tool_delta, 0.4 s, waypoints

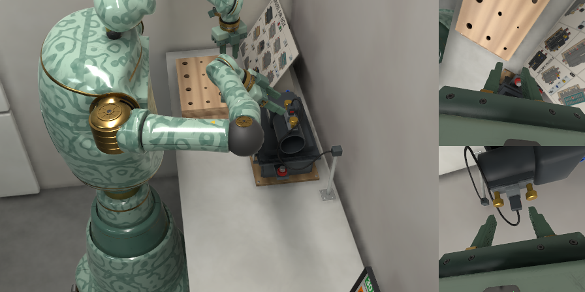R 162 1085 1228, 77 64 9, -12 0 99, 59. L 25 1175 1572, 0 100 0, 89 0 46, 34. Base. Camera 1397, -1 72 70, 100 1 0

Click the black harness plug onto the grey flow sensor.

R500470464500500500500 L500500500 B500500500
